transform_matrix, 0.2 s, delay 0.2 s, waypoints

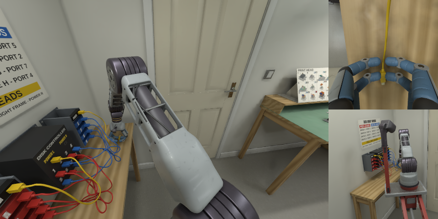R 911 -5 829, -9 15 -98, 52 85 9, 8, tips 18 -12 131, 18 12 131, -18 11 130, -18 -13 132. Base. Camera 276 132 1414, 65 -56 -51, -65 -76 0
matrix: -0.852 0.516 -0.091 0.911 0.500 0.852 0.155 -0.005 0.158 0.086 -0.984 0.829; gripper: 0.008; thumb: 0.018 -0.012 0.131; index: 0.018 0.012 0.131; middle: -0.018 0.011 0.130; ring: -0.018 -0.013 0.132
base: 0.000 0.000 0.000

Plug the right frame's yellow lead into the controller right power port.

matrix: -0.826 0.521 -0.215 0.910 0.479 0.850 0.219 -0.005 0.297 0.078 -0.952 0.831; index: 0.018 0.013 0.131; middle: -0.018 0.010 0.131; ring: -0.018 -0.008 0.129
